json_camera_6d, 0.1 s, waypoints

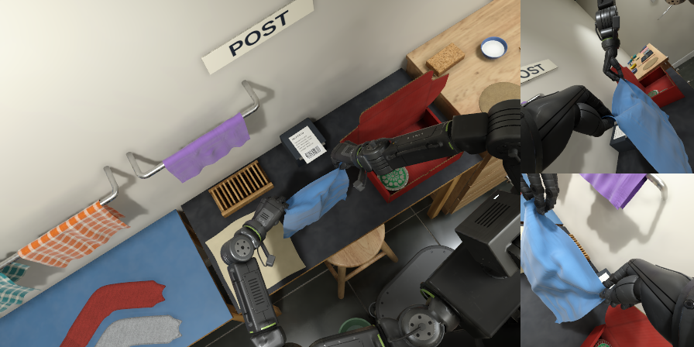R 226 -18 1296, 11 37 92, -77 -55 32, 0, tips 14 41 104, 20 46 107, 2 38 105, -11 38 102, -24 40 92. L 65 95 1275, 39 -11 91, -44 85 29, 0, tips 11 -38 103, 15 -46 106, 3 -43 104, -10 -39 103, -23 -40 92. Base. Camera 1502, -19 -34 -92
{"right": {"position": [0.226, -0.018, 1.296], "rotation": [-0.623, 0.749, -0.226, -0.774, -0.547, 0.318], "gripper": 0.000, "thumb": [0.014, 0.041, 0.104], "index": [0.020, 0.046, 0.107], "middle": [0.002, 0.038, 0.105], "ring": [-0.011, 0.038, 0.102], "little": [-0.024, 0.040, 0.092]}, "left": {"position": [0.065, 0.095, 1.275], "rotation": [0.807, 0.518, -0.285, -0.441, 0.848, 0.294], "gripper": 0.000, "thumb": [0.011, -0.038, 0.103], "index": [0.015, -0.046, 0.106], "middle": [0.003, -0.043, 0.104], "ring": [-0.010, -0.039, 0.103], "little": [-0.023, -0.040, 0.092]}, "base": [0.000, 0.000, 0.000]}

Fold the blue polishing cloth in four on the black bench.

{"right": {"position": [0.223, -0.024, 1.288], "rotation": [-0.682, 0.718, -0.138, -0.720, -0.627, 0.299], "gripper": 0.000, "thumb": [0.016, 0.061, 0.093], "index": [0.016, 0.028, 0.099], "middle": [0.004, 0.033, 0.101], "ring": [-0.011, 0.039, 0.102], "little": [-0.024, 0.040, 0.092]}, "left": {"position": [0.062, 0.094, 1.286], "rotation": [0.826, 0.455, -0.332, -0.371, 0.883, 0.287], "gripper": 0.000, "thumb": [0.015, -0.054, 0.095], "index": [0.017, -0.033, 0.100], "middle": [0.004, -0.040, 0.102], "ring": [-0.010, -0.041, 0.103], "little": [-0.023, -0.040, 0.092]}, "base": [0.000, 0.000, -0.001]}
